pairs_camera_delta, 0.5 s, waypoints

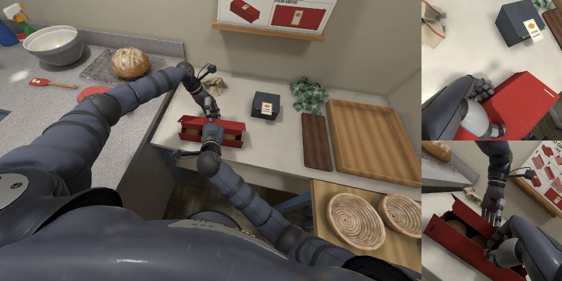R -6 -20 652, 3 10 99, 7 -99 9, 0, tips 15 37 124, 16 58 126, 6 44 74, -10 40 66, -21 39 59. L 15 -95 698, 29 95 9, -42 21 -88, 64, tips 16 -7 124, 21 -86 125, 4 -86 126, -13 -87 122, -27 -88 109. Base. Camera 636, 0 -51 -86

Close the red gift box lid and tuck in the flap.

R: position x=+0 y=+3 z=+1 rotation rx=-1.6 ry=+0.0 rz=-0.1 grip=+2 thumb thumb_x=+0 thumb_y=+0 thumb_z=+0 index index_x=-1 index_y=+7 index_z=+2 middle middle_x=+0 middle_y=+0 middle_z=+0 ring ring_x=+0 ring_y=+0 ring_z=+1 little little_x=+1 little_y=+0 little_z=+0 | L: position x=-1 y=+8 z=+2 rotation rx=+7.8 ry=+0.9 rz=-0.3 grip=-4 thumb thumb_x=-4 thumb_y=-2 thumb_z=+0 index index_x=+0 index_y=+0 index_z=+0 middle middle_x=+0 middle_y=+3 middle_z=+0 ring ring_x=+0 ring_y=+0 ring_z=+0 little little_x=+0 little_y=+0 little_z=+0 | base forward=+0 left=+0 turn_left=+0.0
